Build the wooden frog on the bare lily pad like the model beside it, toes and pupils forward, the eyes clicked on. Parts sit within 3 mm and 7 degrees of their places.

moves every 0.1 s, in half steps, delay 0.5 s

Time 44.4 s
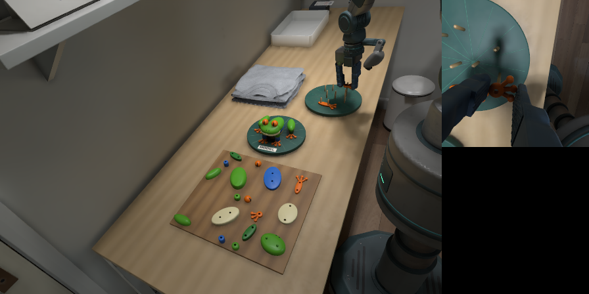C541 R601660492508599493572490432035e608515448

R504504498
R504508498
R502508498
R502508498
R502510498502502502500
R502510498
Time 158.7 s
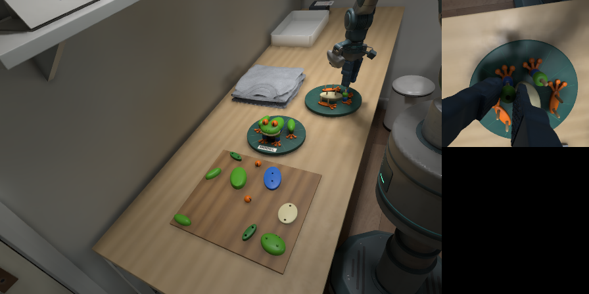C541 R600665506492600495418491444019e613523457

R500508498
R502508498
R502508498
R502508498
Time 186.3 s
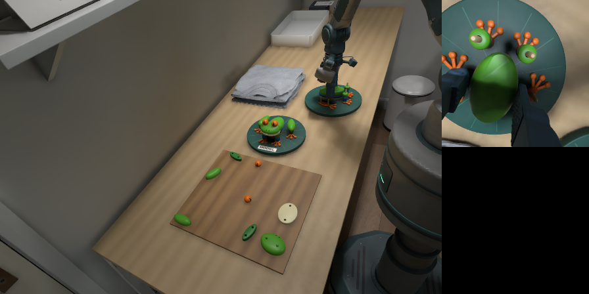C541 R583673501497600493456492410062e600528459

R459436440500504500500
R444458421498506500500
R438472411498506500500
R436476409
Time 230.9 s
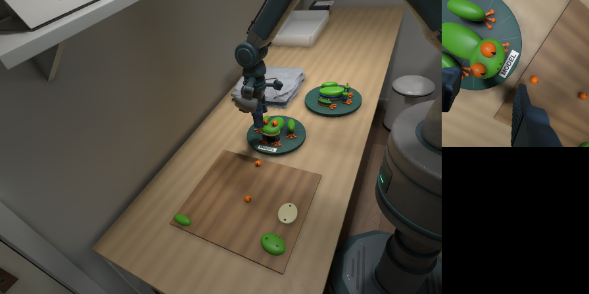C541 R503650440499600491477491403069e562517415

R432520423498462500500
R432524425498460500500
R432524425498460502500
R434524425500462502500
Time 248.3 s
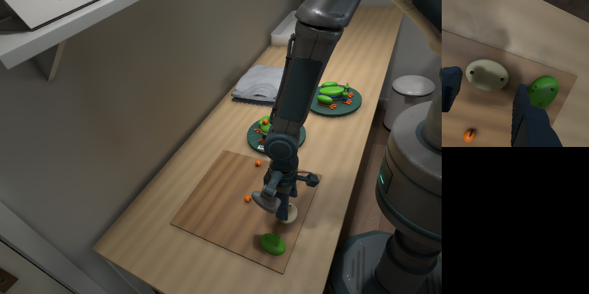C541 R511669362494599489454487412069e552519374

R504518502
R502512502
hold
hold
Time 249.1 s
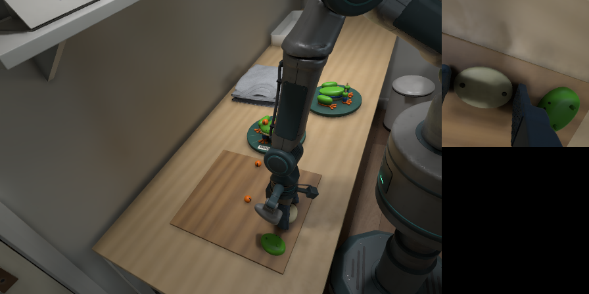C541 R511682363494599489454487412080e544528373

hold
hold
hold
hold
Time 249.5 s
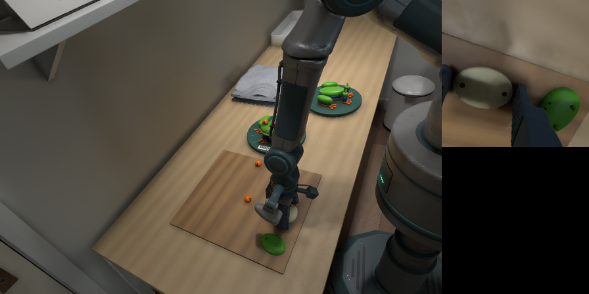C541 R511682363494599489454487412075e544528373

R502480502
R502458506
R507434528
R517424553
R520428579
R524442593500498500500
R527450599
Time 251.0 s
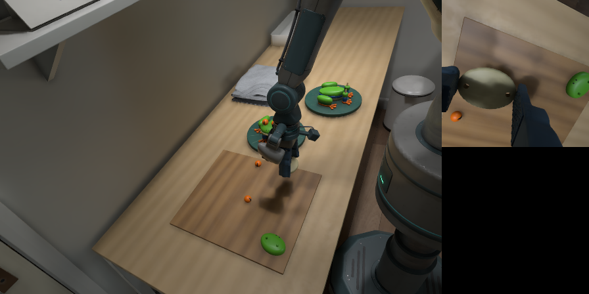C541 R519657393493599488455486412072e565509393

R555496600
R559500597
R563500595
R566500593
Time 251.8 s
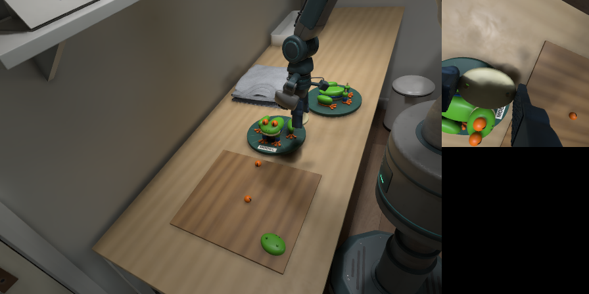C541 R537650436494599488456486411072e581505415

R582512576
R584514576
R586516574
R587518570
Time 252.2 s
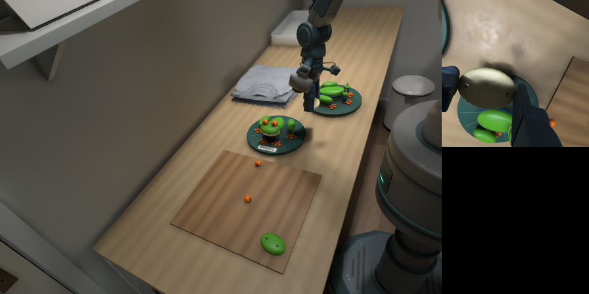C541 R552650455494599488456486411072e588506425

R587518568502498498500
R585518566
R579520560
R560520543
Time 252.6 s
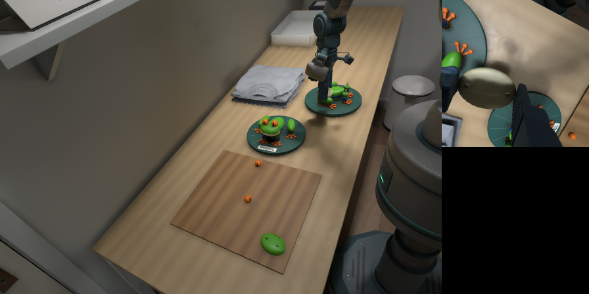C541 R568652472494599487456486411072e596509435

R537518526
R517512511
R506504504
R504500500
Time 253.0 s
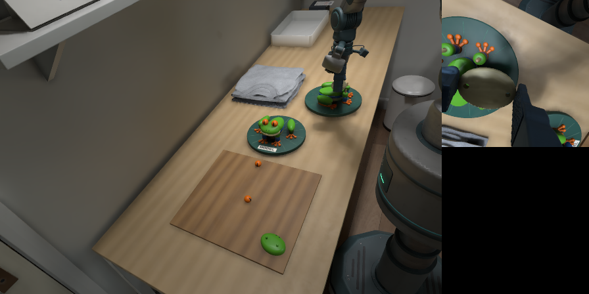C541 R586656486494599487457486411072e605513445

hold
hold
hold
R500500498
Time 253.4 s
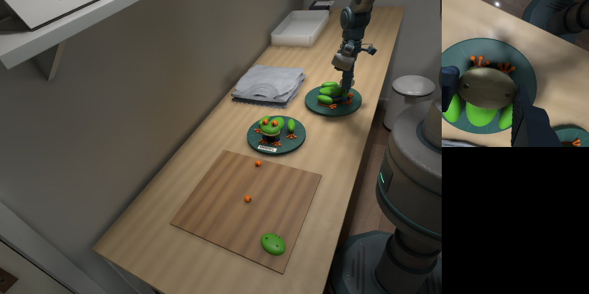C541 R595660493495599488457487411072e609517450

R500504498
R500508498502502500500
R500508498
R502508498
R502508498
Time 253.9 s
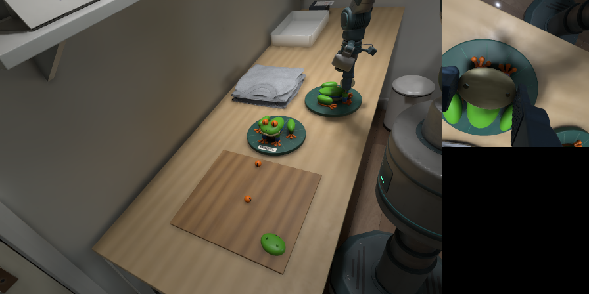C541 R596660493495599488457487411072e610517451

R502508498
R500508496
R500508496
R502508498
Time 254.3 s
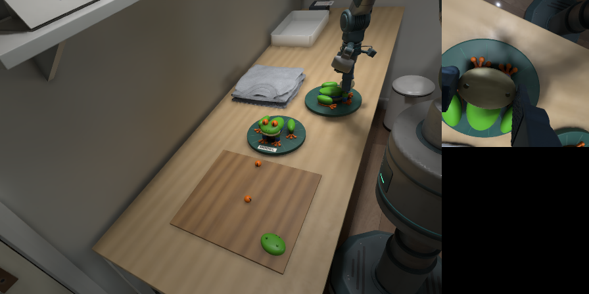C541 R595662494495599489456488411072e609518452

R502508498500500502500
R502510498
hold
R500502498
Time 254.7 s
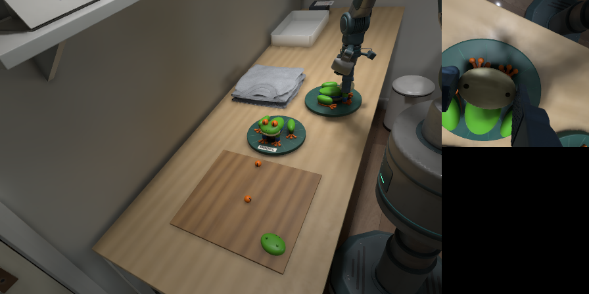C541 R595664494495599489456488411072e609519453

hold
hold
R500500496500500500510
R502500496500500500505
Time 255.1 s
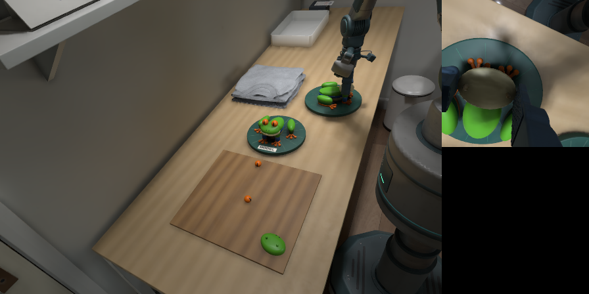C541 R595667494494599489456488411072e609521455

hold
hold
R500496498
hold
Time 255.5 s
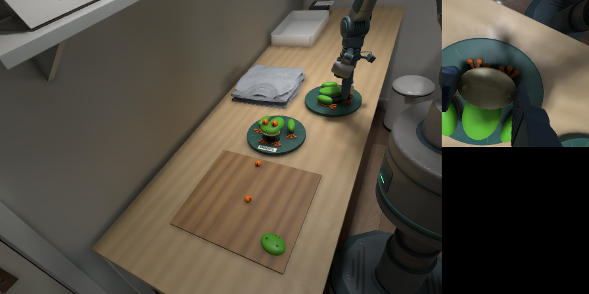C541 R595667494495599489456488411072e609521455

hold
hold
hold
R500492496
R498474492
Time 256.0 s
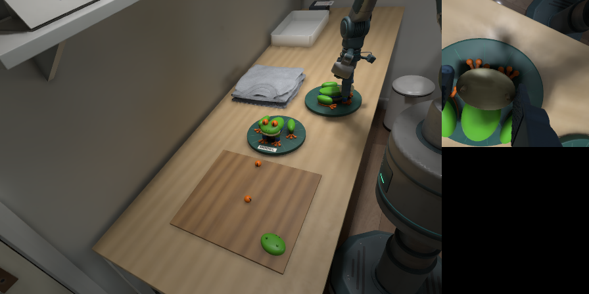C541 R595667493495599489456488411077e609521455

R489456486500496500500
R467448470500490500500
R442450451500482500500
R423462436500478500500
R417472428498478500500
R414478424498478500500
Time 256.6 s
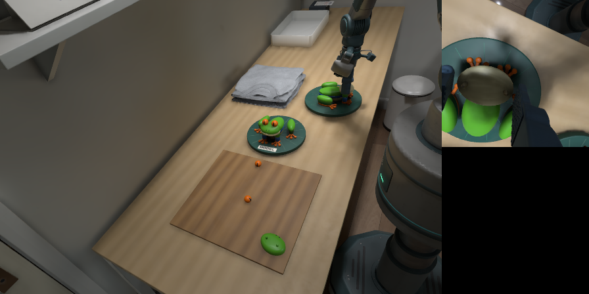C541 R595664493495599489456488411077e609520453

R416480422498476502500
R416480422500476502500
R418482420500478502500
R418484416498478502500
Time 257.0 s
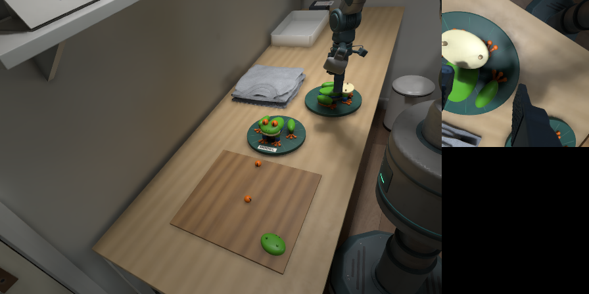C541 R582656482496599489468488406077e603512443

R422488414498478502500
R424492413498478502500
R426496409498478502500
R429498405498478500500
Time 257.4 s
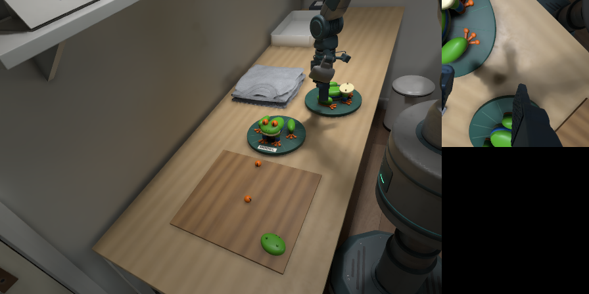C541 R564652467499599489484489402077e594508433

R433498403498478500500
R437498401498476502500
R441500399498476502500
R445502396498478502500
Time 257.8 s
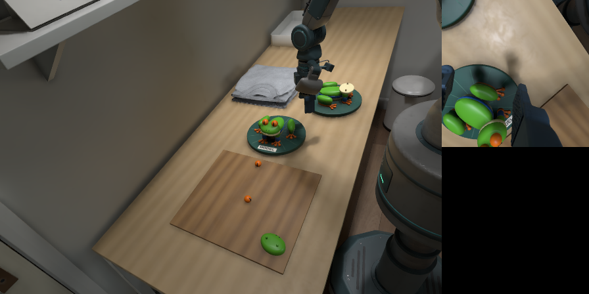C541 R548650449500599488500488401077e585506423

R449504394498478502500
R455506392498478502500
R459508392498478502500
R463514392498478502500
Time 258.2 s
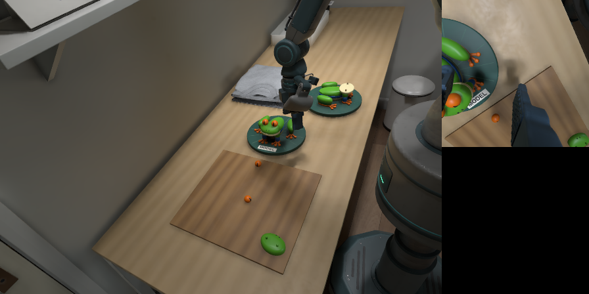C541 R534650429503599488517488402077e577506412

R465518390498478500500
R471524389498478500500
R473526389498476502500
R477530391498476502500
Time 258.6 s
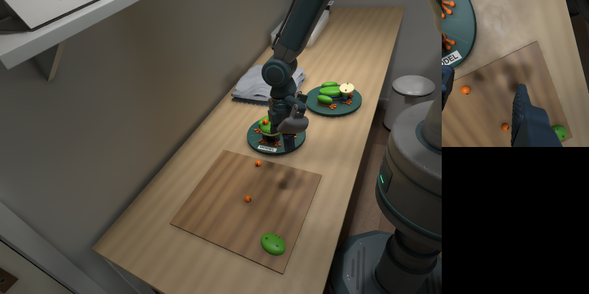C541 R524651407504599489533488406077e570507401

R479530391498478500500
R481532391498478500500
R483532391498478502500
R485532395498478502500
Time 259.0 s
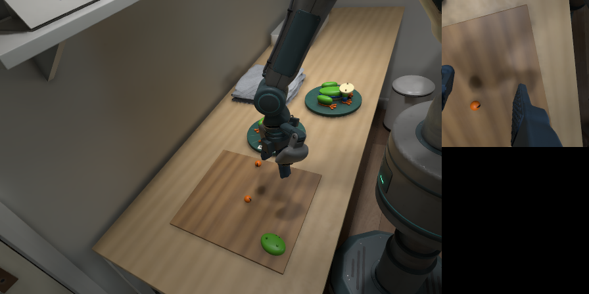C541 R517655384506599490548488413077e563510389

R486530405498480500500
R489526428498484500500
R494520454496490502500
R499512478496494502500
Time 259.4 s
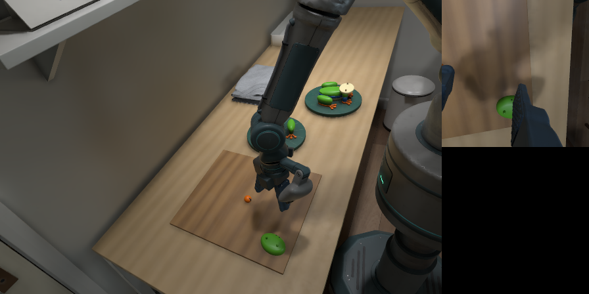C541 R512662361508599491561488422077e556516375

R500504492
hold
R502498500
hold
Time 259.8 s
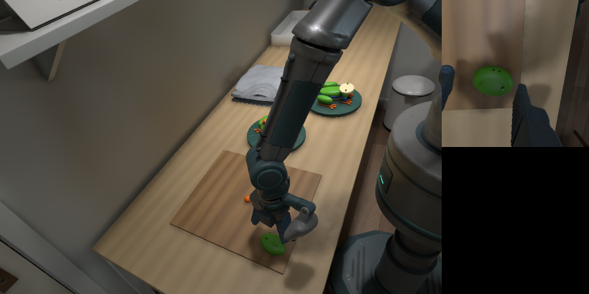C541 R509668343509599492571488431077e551523363

hold
hold
hold
hold
R504498504
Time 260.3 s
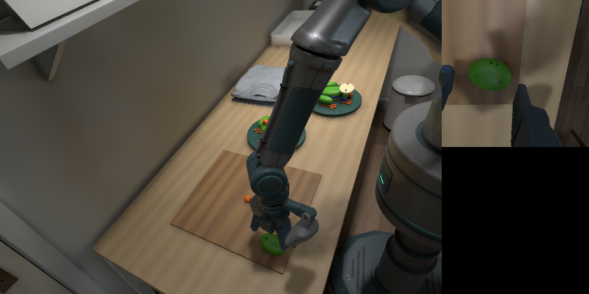C541 R509669341509599491572488432077e550524361

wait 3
R502508502500502500503
R504522502500504500500
R504536502
R502540500500502500500
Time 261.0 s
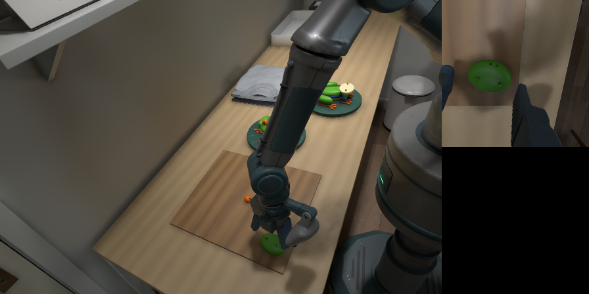C541 R509670342509599491572487432077e550524361

R502536500
R504528502
R504520502
R502514502
hold
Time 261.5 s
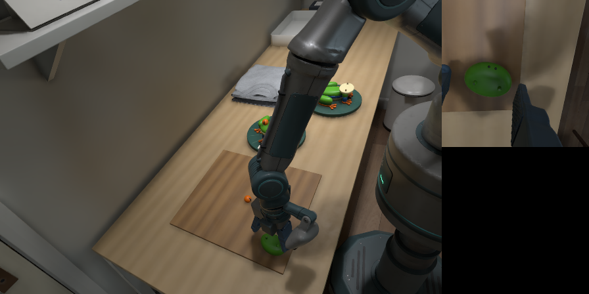C541 R509674342509599491571487431080e547527361

R502502500
R502500500
hold
R502500500500500500488
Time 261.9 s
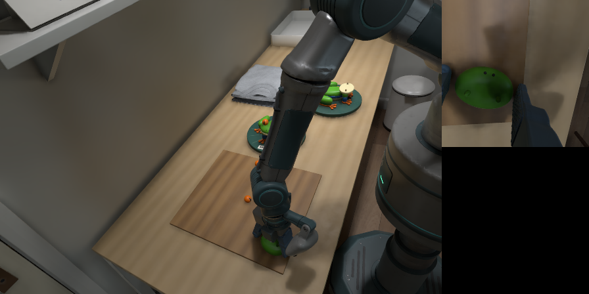C541 R509681342509599491571487431080e544532360

hold
hold
hold
hold
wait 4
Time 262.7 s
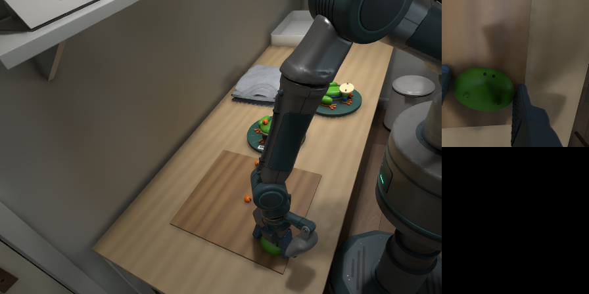C541 R509682342509599491571487431080e543533360

hold
R504480502
R504460508500502500500
R507438532500508500500
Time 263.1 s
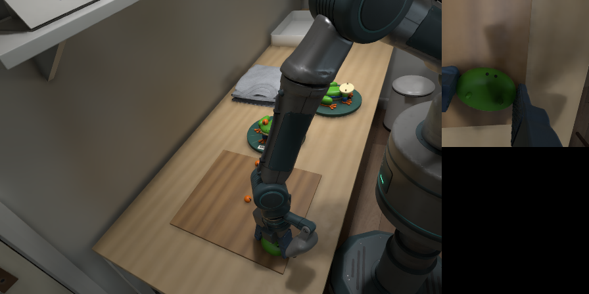C541 R509682342508599491571488430072e543533359

R513432557500514500500
R514438583500518500500
R517454597500520498500
R519462603500522498500
R519462603502522500500
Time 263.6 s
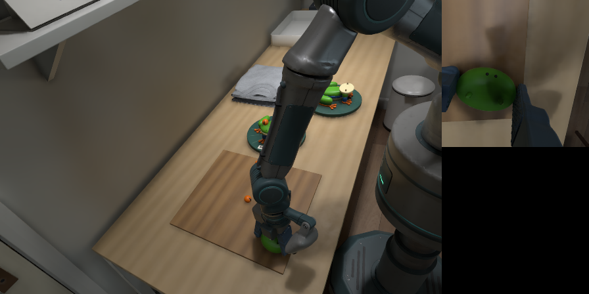C541 R509677343508599491570488430072e545530360

R521460603502520500500
R523462603502520500500
R525464605502520500500
R527466605502520500500
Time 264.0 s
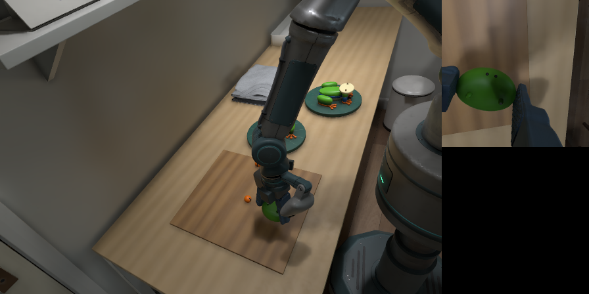C541 R512666361507599489560487421072e552520372

R531468605502520498500
R535472604502522498500
R539478604502522500500
R541480604502520500500
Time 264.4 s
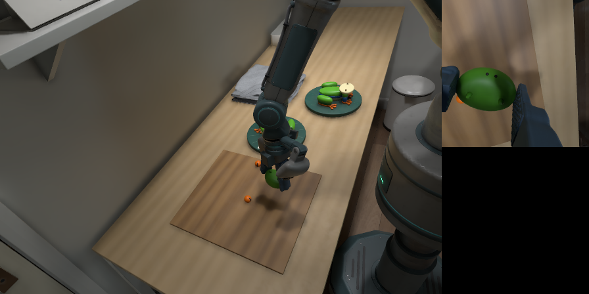C541 R516658382505599488547487413072e559513385

R545484602502520500500
R549490600502520498500
R553494598502522498500
R555498598502520498500
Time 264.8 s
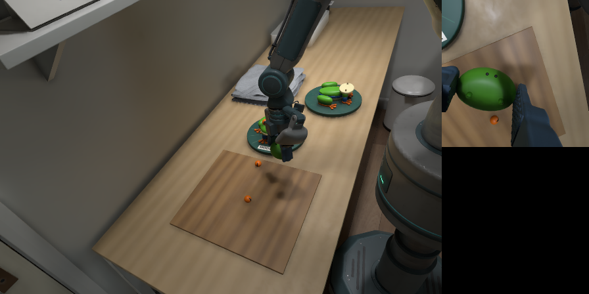C541 R522652404504599487533487407072e566508397

R561498595502520500500
R564500591502520500500
R570498587502522498500
R572500585502520498500
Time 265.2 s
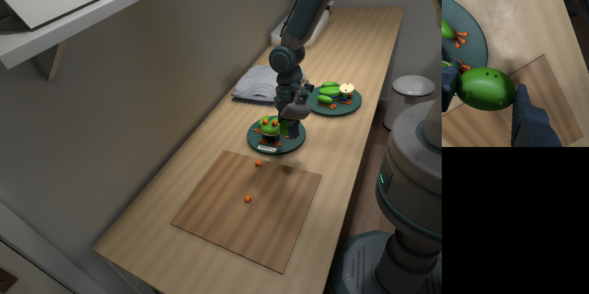C541 R532650425502599487519487403072e574506408

R574502583502520498500
R576506581502520498500
R578508578502522498500
R580510576502522500500
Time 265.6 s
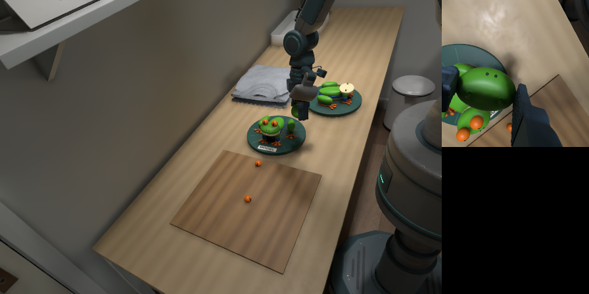C541 R544650445499599486504486401072e581506419

R582512574502520500500
R583516572502520498500
R583516572502520498500
R585518568502520498500
